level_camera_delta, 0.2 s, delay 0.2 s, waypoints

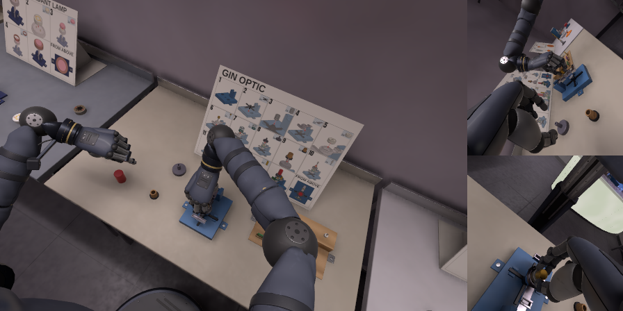R -5 674 283, 0 100 0, -41 0 -91, 12, tips 15 31 124, 24 58 126, 6 59 126, -10 41 66, -21 39 60. L -247 615 384, 46 87 15, -86 41 30, 22, tips 15 -21 124, 15 -73 125, 7 -43 74, -10 -40 66, -22 -39 59. Camera 1647, 10 82 57, 99 -12 0

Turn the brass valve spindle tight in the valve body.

R500500500500549500488t501508498i500497500m500497498r500500498l500500498 L500500500501499501499t500499500i500500500m500500499l500500499
